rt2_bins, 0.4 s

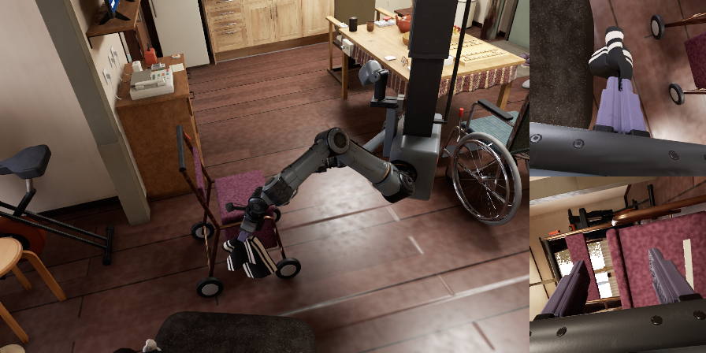R 578 -240 482, 94 32 -10, -9 -3 -100, 70. L 526 626 777, 43 5 -90, 12 -99 0, 3. Base. Camera -24 1484 1784, 36 -72 -59, -92 -37 -11

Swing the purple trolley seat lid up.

0 128 128 128 128 128 128 65 128 128 128 128 128 128 255 171 89 165
